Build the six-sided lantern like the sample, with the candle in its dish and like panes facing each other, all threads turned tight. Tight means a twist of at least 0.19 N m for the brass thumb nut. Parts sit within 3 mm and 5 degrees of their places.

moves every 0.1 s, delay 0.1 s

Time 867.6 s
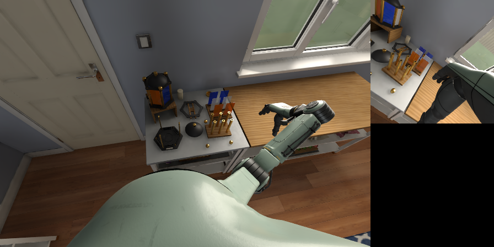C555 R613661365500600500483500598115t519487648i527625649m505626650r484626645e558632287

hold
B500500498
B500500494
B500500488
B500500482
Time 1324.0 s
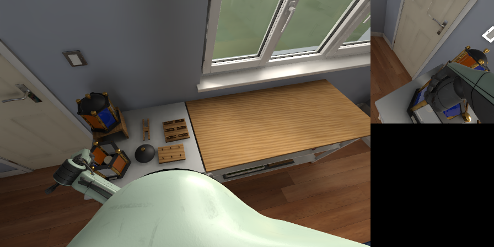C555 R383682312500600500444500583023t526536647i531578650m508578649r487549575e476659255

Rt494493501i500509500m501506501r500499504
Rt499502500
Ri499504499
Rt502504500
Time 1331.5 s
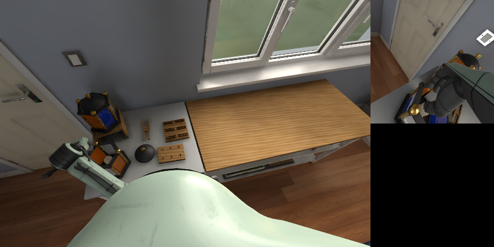C555 R382673324501600500444500583036t519528649i531583650m508584650r487549580e468656262

R491503543500499500500
R492505541500498500500
R493505536
R495503525501499501500
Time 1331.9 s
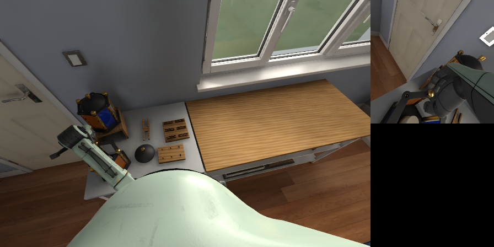C555 R379675343501600499441502581036t519528649i531583650m508584650r487549580e461651273

R497502515
R499505506
R500508501
R500512500
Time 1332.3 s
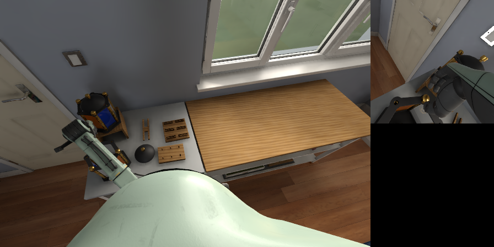C555 R378676348501600500441501581036t519528649i531583650m508584650r487549580e461650276

R500514500
R500512499
R501508499
R500504500
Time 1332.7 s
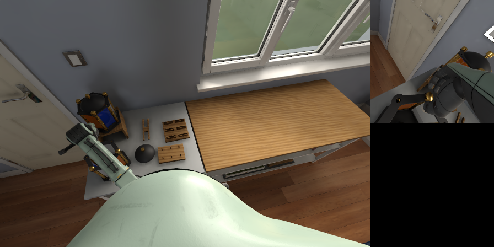C555 R378681347501600500441501581036t519528649i531583650m508584650r487549580e462651274

hold
hold
R500499500t500503499i500499500m500499500
Rt500506499i500496500m500496500
Rt500506500m500496500
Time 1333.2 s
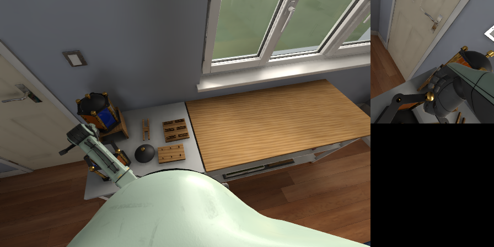C555 R378682348501600500441500581032t519531648i531582650m508583650r487549580e462651274

Ri500496500m500496500
Rt500498500i500496500m500496500
Ri500496500m500496500
Ri500496500m500496500
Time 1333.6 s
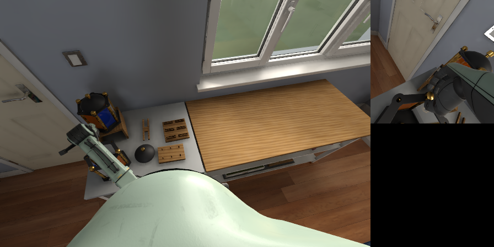C555 R378682348500600500441500581026t519532649i531577650m508577650r487549580e462651274

Ri500496500m500496500
Ri500496500m500496500
Ri500495500m500496500
Ri500495500m500496500
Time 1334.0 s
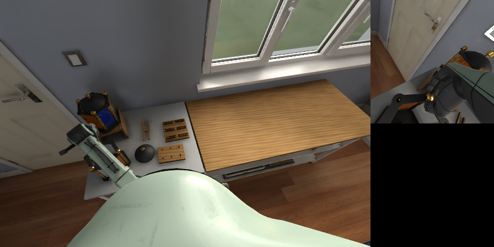C555 R378682348501600500441500581023t519531648i531573650m508573650r487549580e462651274

Ri500495500m500496500
Ri499500500m500495500
Rt501504499i499498499m500499499
Rt501514497i498493497m500495497r500500498
Rt503526493i498487495m499490494r500500496
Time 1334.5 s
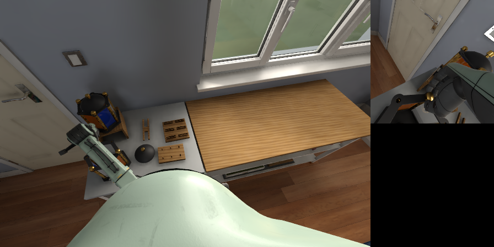C555 R378682348501600500441500581018t519533648i531570650m508570649r487549579e462651274

Rt503532489i497483493m499485492
Rt503526492i497486495m499488494r500500496
R500499500500501500500t503526491i497484494m499487494r500500497
R500499500500507500500r500500497
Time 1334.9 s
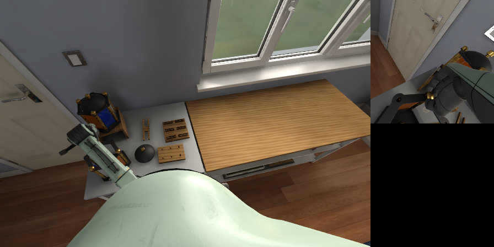C555 R378682348500600500441500581015t519535648i530569650m508569649r487549575e462651274

R500499500500513500500r500501497
R500499500500516500500
R501500501500517500500r500501497
R501500501500516500500
